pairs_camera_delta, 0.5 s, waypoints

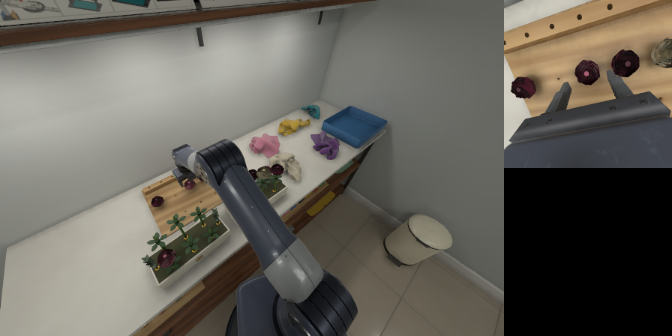R -306 60 896, -20 49 85, 76 -47 45, 70. Base. Camera 774, 0 -69 -72

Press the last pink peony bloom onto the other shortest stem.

position x=-4 y=+8 z=+14 rotation rx=+0.2 ry=-0.1 rz=+0.1 | base forward=+0 left=+0 turn_left=+0.0
